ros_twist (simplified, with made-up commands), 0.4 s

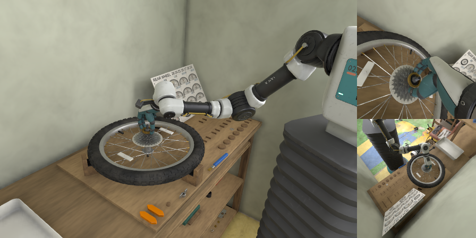R 441 -557 947, -1 0 -100, 27 -96 0, 49, tips 15 14 124, 23 79 125, 6 79 125, -10 40 66, -22 40 59. Base. Camera 732 352 1477, -39 -80 -45, -91 42 4

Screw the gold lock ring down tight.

twist: {linear: {x: -0.003, y: 0.003, z: 0.001}, angular: {x: 0.00, y: 0.00, z: 1.87}}
gripper: {position: 0.049}
thumb: {thumb_x: 0.000, thumb_y: 0.000, thumb_z: 0.000}
index: {index_x: 0.000, index_y: 0.000, index_z: 0.000}
middle: {middle_x: 0.000, middle_y: 0.000, middle_z: 0.000}
ring: {ring_x: 0.000, ring_y: 0.000, ring_z: 0.000}
little: {little_x: 0.000, little_y: 0.000, little_z: 0.000}
cmd_vel: {linear: {x: 0.000, y: 0.000}, angular: {z: 0.000}}
